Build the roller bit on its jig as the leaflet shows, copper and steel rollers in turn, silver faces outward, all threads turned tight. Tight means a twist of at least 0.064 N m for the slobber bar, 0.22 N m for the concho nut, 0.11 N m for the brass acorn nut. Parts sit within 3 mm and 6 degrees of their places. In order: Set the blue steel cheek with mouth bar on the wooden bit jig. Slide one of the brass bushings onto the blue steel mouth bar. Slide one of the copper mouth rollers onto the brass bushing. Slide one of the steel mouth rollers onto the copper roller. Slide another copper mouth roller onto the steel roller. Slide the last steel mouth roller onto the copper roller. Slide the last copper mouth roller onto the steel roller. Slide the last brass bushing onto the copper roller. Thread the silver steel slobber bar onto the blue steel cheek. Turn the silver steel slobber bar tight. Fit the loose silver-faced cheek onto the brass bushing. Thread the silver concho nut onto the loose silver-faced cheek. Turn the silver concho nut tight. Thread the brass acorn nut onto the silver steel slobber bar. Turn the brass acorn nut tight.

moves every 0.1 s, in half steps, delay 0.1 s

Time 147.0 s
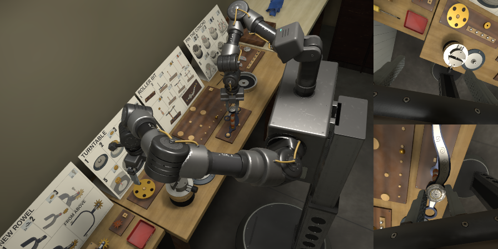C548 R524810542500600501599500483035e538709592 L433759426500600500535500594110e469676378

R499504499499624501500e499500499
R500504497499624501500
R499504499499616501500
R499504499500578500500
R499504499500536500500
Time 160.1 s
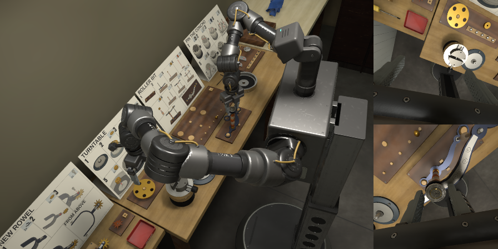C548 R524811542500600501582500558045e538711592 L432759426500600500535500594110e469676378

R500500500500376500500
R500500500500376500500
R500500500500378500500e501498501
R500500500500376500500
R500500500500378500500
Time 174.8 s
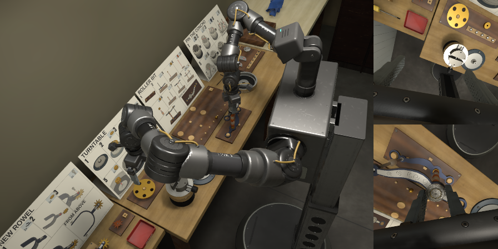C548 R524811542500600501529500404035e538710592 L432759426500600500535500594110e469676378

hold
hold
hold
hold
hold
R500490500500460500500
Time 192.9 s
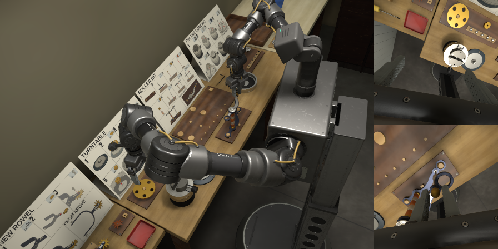C548 R532811569500600500569500572024e569713608 L433759426500600500535500594110e469676378

R500498500500376500500
R500500500500376500500
R500500500500376500500e500498500
R500500500500378500500
R500498500500378500500
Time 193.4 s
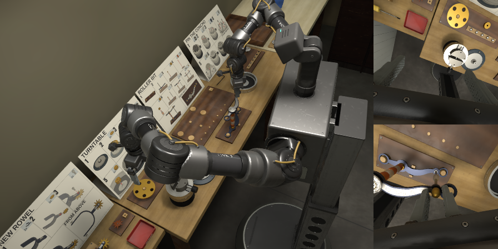C548 R532811569500600500481500598024e568713608 L433759426500600500535500594110e469676378

R500500500500378500500e501498501
R501500499500378500500
R500500500500376500500e496494499
R500500500500376500500
R500500500499392501476
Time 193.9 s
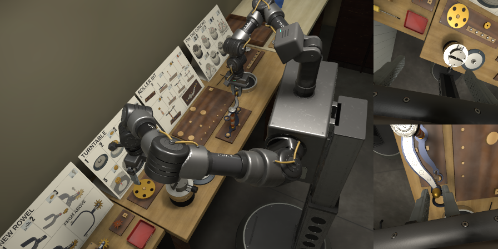C548 R532811569500600500403500524024e568712608 L432759426500600500535500594110e469676378

R501500499499468501500
R500498500500556500500e499496499
R500500500500610500500
R500500500500622500500
R501500499500624500500e500500500
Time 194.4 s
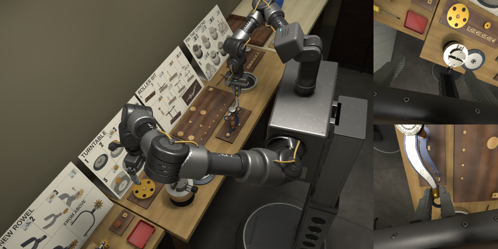C548 R532811569500600500412500547015e568712608 L432759426500600500535500594110e469676377

R501500499500624500500
R501500499500624500500
R500500500499624499500
R500500500499624499500e501500501
R501500499499622499500
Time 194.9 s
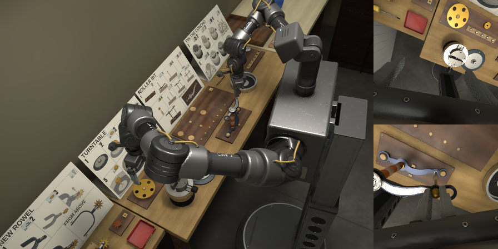C548 R532811569500600500496500600015e569713608 L432759426500600500535500594110e469676378

R501498499500624500500
R501498499500624500500e500498500
R500498500500624500500
R500498500499622499500
R500498500500624500500e500500500
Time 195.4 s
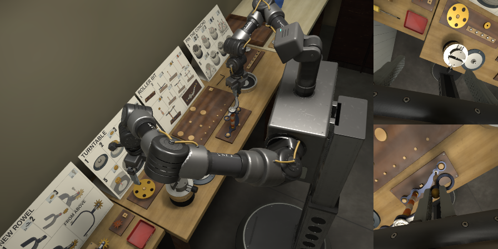C548 R532811569500600500585500553015e568713608 L432759426500600500535500594110e469676378

R501498499500624500500
R499498499500624500500
R499498499500624500500e501500501
R499498499500624500500
R501498499500624500500e500496500
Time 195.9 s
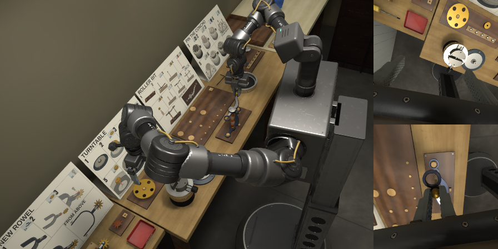C548 R532811569500600500589500454015e569714608 L433759426500600500535500594110e469676378

R501498499500624500500
R500498497499622501500
R499498499499624501500e500496500
R499498499499614501500
R500498500499578499500
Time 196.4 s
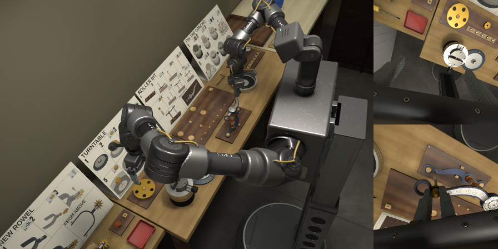C548 R532811569499600500505500400015e569714608 L433759426500600500535500594110e469676378

R501498499
hold
R501498499500500500500
hold
hold
R500498500500454500510
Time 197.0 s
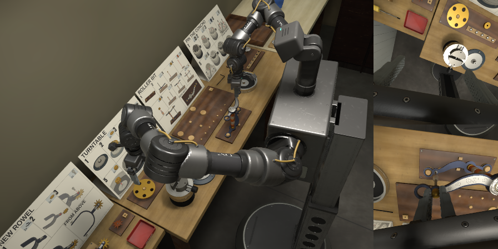C548 R532811569500600500480500402015e568714608 L432759426500600500535500594110e469676377

R500498500500408500509
R500498500500380500500e503500500
R501500499500378500500
R501500499500376500500e500498500
R500498500500378500500
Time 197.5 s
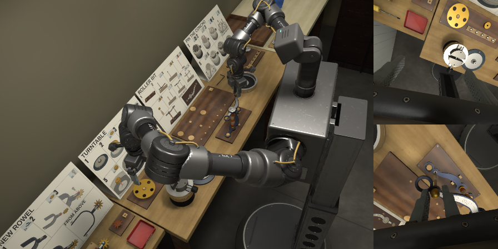C548 R532811569500600500557500418024e569714608 L433759426500600500535500594110e469677378

R500500500500378500500e496492499
R500500500501378501500
R500498500501378501500
R500500500500376500500
R500500500500376500500e500496500
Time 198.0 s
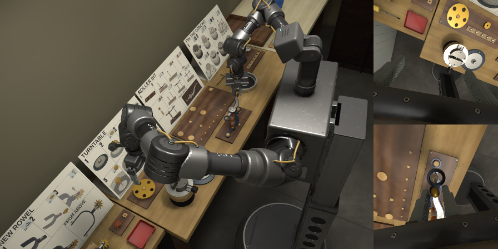C548 R532811569500600500600500508024e569713608 L432759426500600500535500594110e469676378

R500500500500376500500
R500500500501378501500
R500500500500376500500e501500501
R500500500500376500500
R500500500500376500500e500496500
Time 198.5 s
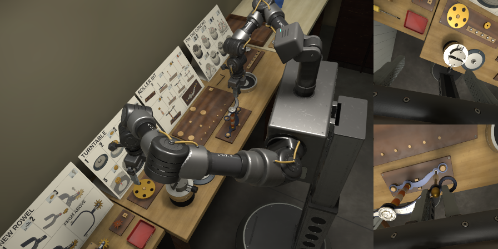C548 R532811569500600500543500590024e568713608 L432759426500600500535500594110e469676378

R501500499500378500500
R500500500500378500500e501498501
R500498500500376500500
R500500500500378500500e497494500
R501500499500376500500
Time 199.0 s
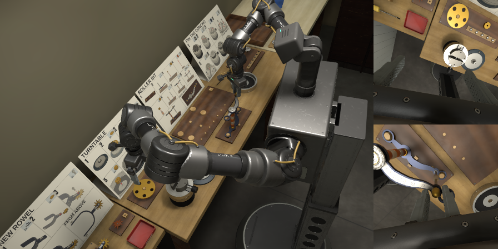C548 R532811569500600500443500582024e568713608 L432759426500600500535500594110e469676378

R500500500499376501500
R500500500499376501500e501498499
R500498500500394500476
R500498500501468501500
R500500500500556500500
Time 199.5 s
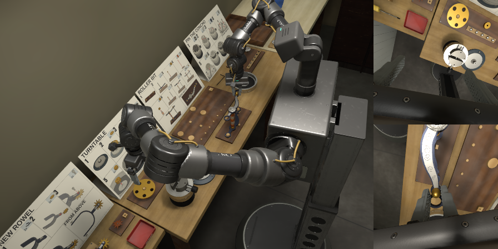C548 R532811569500600500400500500015e568712608 L433759426500600500535500594110e469676377

R500500500500610500500
R500500500500624500500e500500500
R501500499500626500500
R501500499500624500500
R501500499500622500500e503502503
